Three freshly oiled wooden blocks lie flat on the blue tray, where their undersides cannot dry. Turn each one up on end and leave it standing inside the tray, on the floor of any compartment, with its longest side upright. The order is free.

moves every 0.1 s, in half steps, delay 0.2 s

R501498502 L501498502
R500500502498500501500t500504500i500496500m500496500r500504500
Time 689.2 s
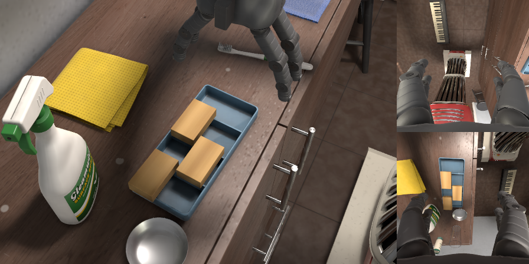C556 R511609352500600500589500455126t518426647i518574647m482574647r482426647e526569430 L595594290500600500411500545126t518574647i518426647m482426647r482574647e675549276

R497502503493500503500t500507500i500493500m500493500r500507500
R494508509488502506500t500510500i500490500m500490500r500510500
R491514514483502510500t500510500i500490500m500490500r500510500
R488522518476502513500t500509500i500490500m500490500r500510500
R485530521472502516500t500506500i500490500m500490500r500510500e525572561
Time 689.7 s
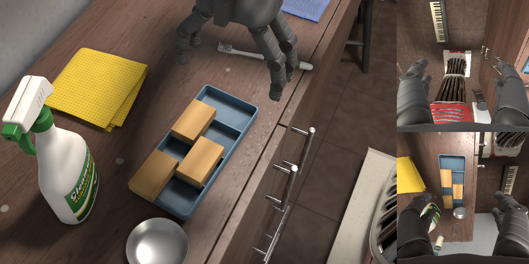C556 R509611353497600494589500454113t518435647i518565647m482565647r482435647e527573433 L596594290500600500411500545126t518574647i518426647m482426647r482574647e675549276

R480536526469502518500t500505500i500489500m500489500r500511500e538576568
R475540529469504518500t500505500i500489500m500489500r500511500e546580568
R475542527470504516500t500507500i500489500m500489500r500511500e552582561
R473546529472502516500t500508500i500489500m500489500r500511500e559584557
R473544529472502516500t500508500i500496500m500496500r500504500 L500496500
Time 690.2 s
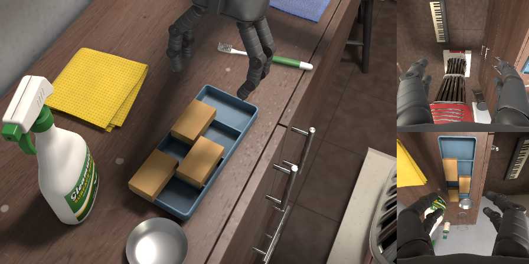C556 R503620358481593468587501451087t518446647i518549647m482549647r482451647e535592448 L596594291500600500411500545126t518574647i518426647m482426647r482574647e675549276

R475544527469504518500t500508500i500496500m500496500r500504500
R480540524469504518500t500508500
R483534521469502518500i500484498m500484498r500516498e577574532
R485528519472502516500t500499500i500499500m500499500r500501500e571568521
R489520514476502513500t500501500i500502500m500502500r500498500e560554514
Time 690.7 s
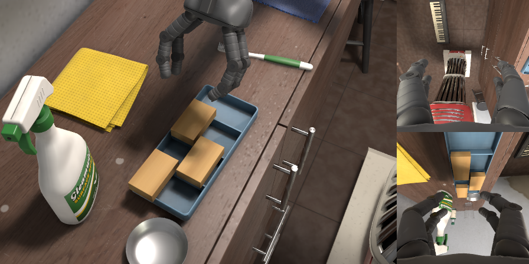C556 R496632364467577445586501449065t518459647i518540647m482540647r482460647e553613462 L595594290500600500411500545126t518574647i518426647m482426647r482574647e675549276

R491514510481502512500i500506500m500506500r500494500e547536511
R496508507486502507500i500503500m500503500r500497500e530514511
R499504506493502504500e516502510
hold
R500498500
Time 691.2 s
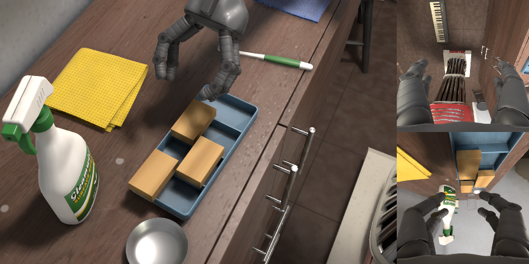C556 R494636367459562433585500447063t518460647i518539647m482539647r482461647e567625466 L595594290500600500411500545126t518574647i518426647m482426647r482574647e675549276

hold
hold
hold
hold
R500496502
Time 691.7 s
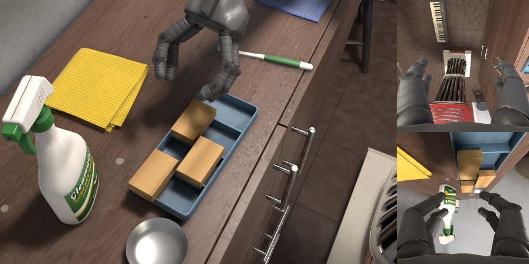C556 R493637367458561433585501447063t518460647i518539647m482539647r482461647e568625467 L595594290500600500411500545126t518574647i518426647m482426647r482574647e675549276

hold
R502496500
hold
hold
R506506501t500502500i500498500m500498500r500502500e505496505
